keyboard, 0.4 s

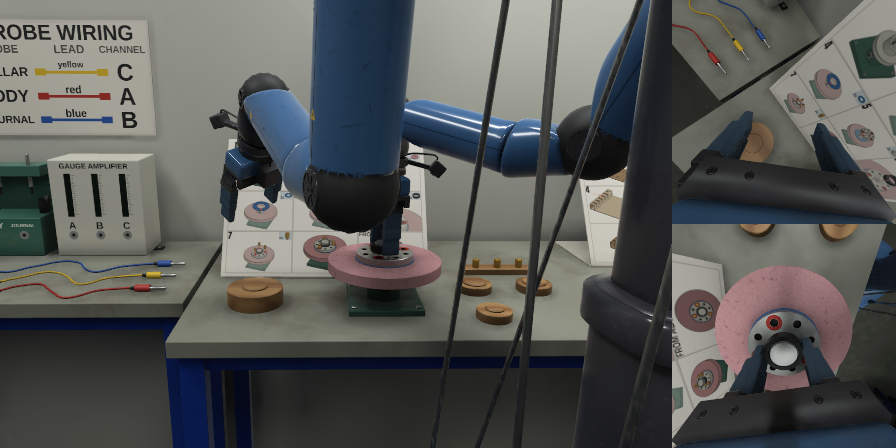R 86 268 895, -1 100 0, 28 0 -96, 49. L -154 207 938, -21 84 50, 72 -22 66, 84. Base. Camera 379, 0 25 97, 100 -1 0

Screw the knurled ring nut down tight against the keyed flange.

R> e46 x12
